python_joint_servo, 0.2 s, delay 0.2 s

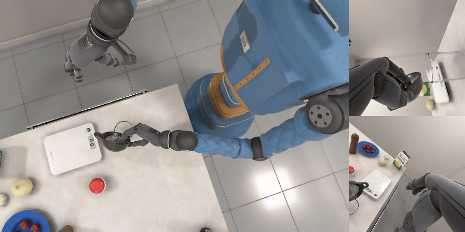R joints 96 14 -64 78 55 -99 54, 595 -59 405, 0 0 -100, 100 0 0, 96, tips 17 -13 122, 29 106 124, 6 107 125, -18 107 121. L joints 18 13 -21 104 14 -35 -54, 610 136 149, 87 19 -46, -36 89 -30, 0, tips 17 -42 122, 25 -60 125, 6 -57 124, -14 -65 121. Torso joints 479. Camera 472 219 1007, -6 -15 -99, -95 32 1
right.servo_j([1.683, 0.245, -1.111, 1.370, 0.967, -1.721, 0.949])
right.gripper.move(0.096)
right.move_thumb(0.017, -0.013, 0.122)
right.move_index(0.029, 0.106, 0.124)
right.move_middle(0.006, 0.107, 0.125)
right.move_ring(-0.018, 0.107, 0.121)
left.servo_j([0.318, 0.222, -0.367, 1.816, 0.248, -0.611, -0.943])
left.gripper.move(0.000)
left.move_thumb(0.017, -0.042, 0.122)
left.move_index(0.025, -0.060, 0.125)
left.move_middle(0.006, -0.057, 0.124)
left.move_ring(-0.014, -0.065, 0.121)
torso.move(0.479)

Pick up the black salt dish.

right.servo_j([1.682, 0.245, -1.111, 1.371, 0.967, -1.721, 0.949])
left.servo_j([0.296, 0.206, -0.377, 1.821, 0.173, -0.579, -0.972])
left.move_thumb(0.021, -0.073, 0.104)
left.move_index(0.023, -0.038, 0.115)
left.move_middle(0.006, -0.046, 0.119)
left.move_ring(-0.014, -0.059, 0.119)
